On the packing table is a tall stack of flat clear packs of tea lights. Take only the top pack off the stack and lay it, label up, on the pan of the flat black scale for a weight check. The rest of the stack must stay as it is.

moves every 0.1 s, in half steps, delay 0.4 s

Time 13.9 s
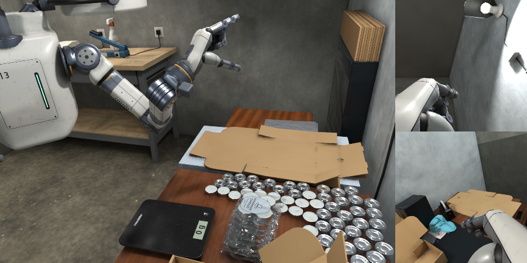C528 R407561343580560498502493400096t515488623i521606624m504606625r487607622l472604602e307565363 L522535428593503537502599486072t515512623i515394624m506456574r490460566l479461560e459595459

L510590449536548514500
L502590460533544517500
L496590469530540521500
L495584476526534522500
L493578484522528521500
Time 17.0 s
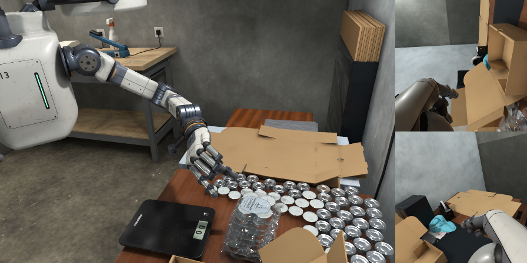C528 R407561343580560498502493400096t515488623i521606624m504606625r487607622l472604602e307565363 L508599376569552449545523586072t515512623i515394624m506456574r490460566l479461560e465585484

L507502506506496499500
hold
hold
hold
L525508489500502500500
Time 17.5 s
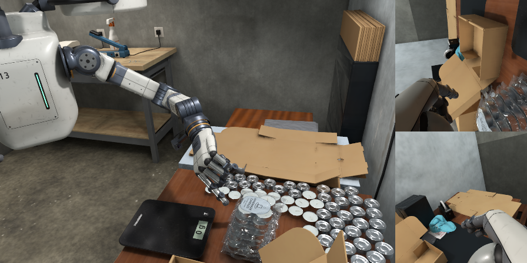C528 R407561343580560498502493400096t515488623i521606624m504606625r487607622l472604602e307566363 L513603381575557467541500591072t515512623i515394624m506456574r490460566l479461560e467584480

L549522480
L553538478
L541550482
L525546489500502498500
L511536494
L502518498500500500500
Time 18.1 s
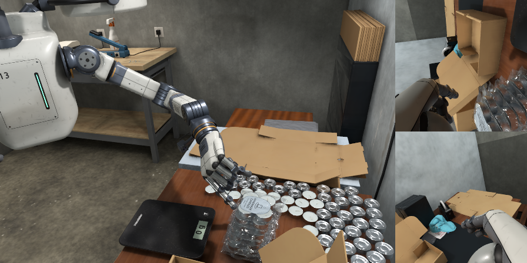C528 R407561343580560497502493400096t515488623i521606624m504606625r487607622l472604602e307566363 L519606378575558466541500591072t515512623i515394624m506456574r490460566l479461560e469583476

hold
hold
Lt500495501i500505501
Lt500488501i500511501
Lt500487501i500513501
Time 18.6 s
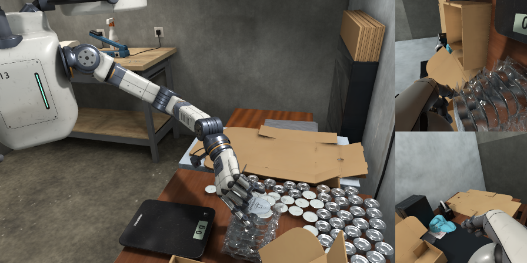C528 R407561343580560498502493400096t515488623i521606624m504606625r487607622l472604602e307566363 L525615376575557466542500591072t515512623i515394624m506456574r490460566l479461560e469585471

Lt500489501i500513501
Lt500492502i500509502
Lt500488501i500514502m500500497r500500497l500500498
Lt500483502i500517502l501500497
L500492500m500500497r500500497
L500480500m500500497r500500497l501499497
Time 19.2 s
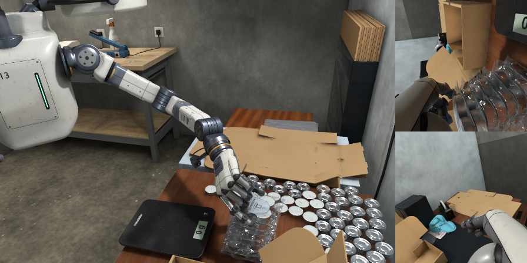C528 R407561343580560498502493400096t515488623i521606624m504606625r487607622l472604602e307566363 L525615376575557466542500591061t515505624i515402624m506456574r490460566l479461560e469585471

L500466500m500500497r500500497
L500460500m500500497r500500497l500500498e504494499
L500472500m500500497r500500497l500500498
Lm500500497l500500498
Lm500500497r500499498l500499498
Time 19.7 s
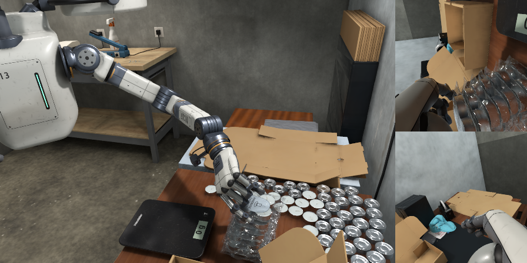C528 R407561343580560498502493400096t515488623i521606624m504606625r487607622l472604602e307566363 L525614376575557466542500591059t515504624i515403625m506456570r490460562l479461556e469584471

Lm500500497r500499498l500499498
Lm500499498
Lm500499498r499499499l500499499
Ll500499499
L481500504500498500500r499498499
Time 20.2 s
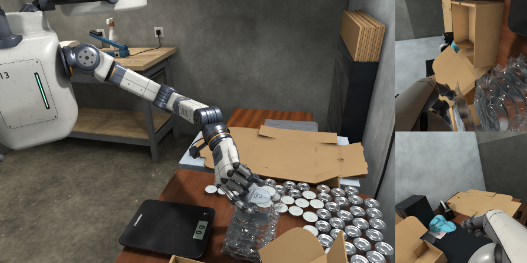C528 R407561343580560498502493400096t515488623i521606624m504606625r487607622l472604602e307565363 L525608376575557466542500591059t515504624i515404625m506456565r490460558l479460553e470583471

L453502511500496500500
L425506515500496500500
L410508520500494500500
L403514523500492500500
L401520523500492500500e438554524
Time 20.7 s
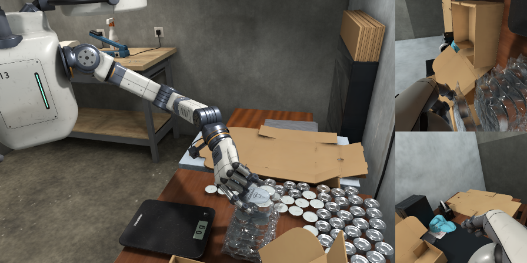C528 R407561343580560498502493400096t515488623i521606624m504606625r487607622l472604602e307565363 L524608376575557467541500591059t515504624i515404625m506455562r490458556l478458551e469584472

L406524521502494500500e431554516
L404530521502494500500e423552515
L406538521500492500500e415548517
L410544520500492500500
L419556518500494500500
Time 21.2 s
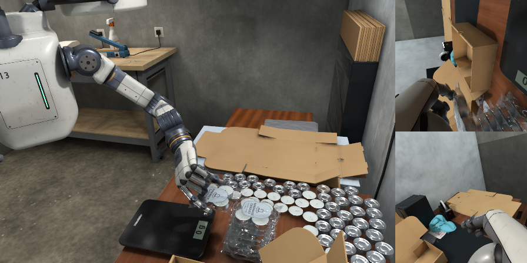C528 R407561343580560498502493400096t515488623i521606624m504606625r487607622l472604602e307566363 L500611381577557470536500593059t515503624i515404625m506455562r490457556l478458551e457594481

L427566516500494500500
L447566511
L468558506
L485546503
L493530503
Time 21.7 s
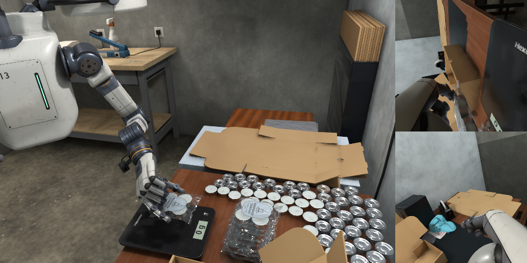C528 R407561343580560498502493400096t515488623i521606624m504606625r487607622l472604602e307566363 L475622387578557476530500596059t515503624i515404625m506455562r490457556l478458551e434606486

L498514502
L500504500
L500502500
hold
hold
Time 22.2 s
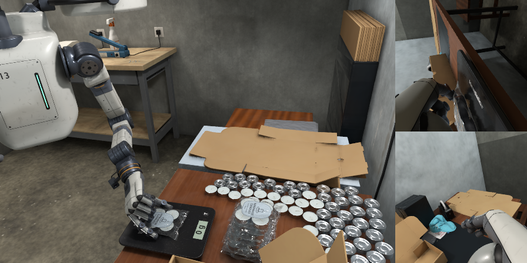C528 R407561343580560498502493400096t515488623i521606624m504606625r487607622l472604602e307566363 L467636389579557477528500596059t515503624i515404625m506455562r490457556l478458551e421608488

hold
hold
hold
hold
hold
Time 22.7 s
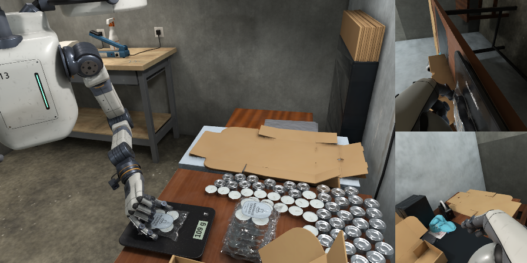C528 R407561343580560498502493400096t515488623i521606624m504606625r487607622l472604602e307566363 L467637389579557477528500596059t514503624i515404625m506455562r490457556l478458551e421608488

hold
hold
hold
hold
hold
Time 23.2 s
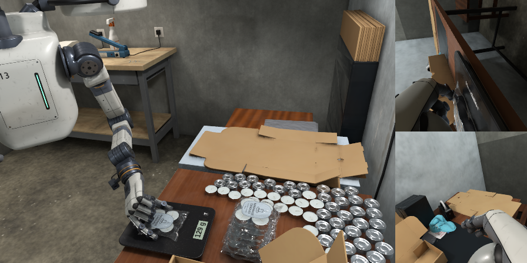C528 R407561343580560498502493400096t515488623i521606624m504606625r487607622l472604602e307566363 L467637389579557477528500596059t514503624i515404625m506455562r490457556l478458551e421608488

hold
hold
hold
hold
hold
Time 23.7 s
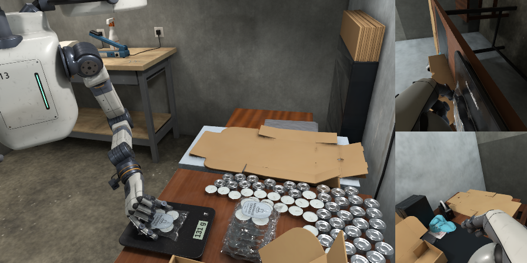C528 R407561343580560498502493400096t515488623i521606624m504606625r487607622l472604602e307566363 L467637389579557477528500596059t514503624i515404625m506455562r490457556l478458551e421608488

Lt501488502i501513502m500500501l500500501
Lt501496502i501504502m500501505r500501502
Lt501506500i500494500m500501506r500502505l501501504
Lt501508499i500492499m500502508r500502509l501502505
Lt501506498i500494498m500501507
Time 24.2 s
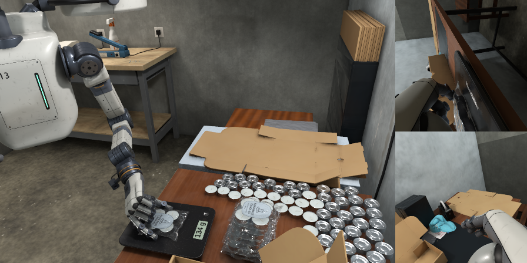C528 R407561343580560498502493400096t515488623i521606624m504606625r487607622l472604602e307566363 L467637389579557477528500596059t514503624i515404625m506455562r490457556l478458551e421608488

Lt501504499i501496499m500500505
Lt501504499r500500502l500500502
Lt500501500
Li499500500l500500502
Li500501501
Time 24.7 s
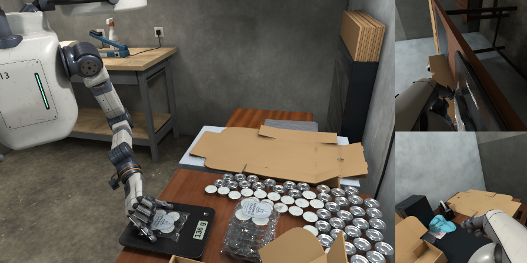C528 R407561343580560498502493400096t515488623i521606624m504606625r487607622l472604602e307566363 L467637389579557477528500596069t515511623i515396624m506457572r490460564l478460556e421608488

Lt501499501
Li500501500l501501501
hold
hold
L500480500t500499500
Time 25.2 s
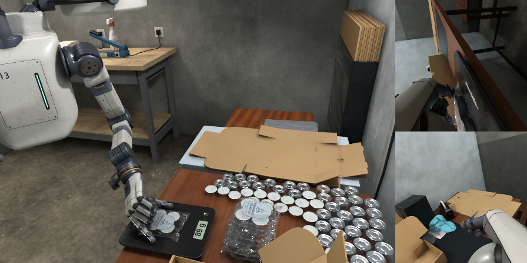C528 R407561343580560498502493400096t515488623i521606624m504606625r487607622l472604602e307566363 L467637389579557477528500596073t515514623i515393623m506457574r490460566l478460559e421608488

L498456502500500498500
L489436502499500494500
L476428505498498491500
L461430510497498487500
L450438514497500485500e463498513
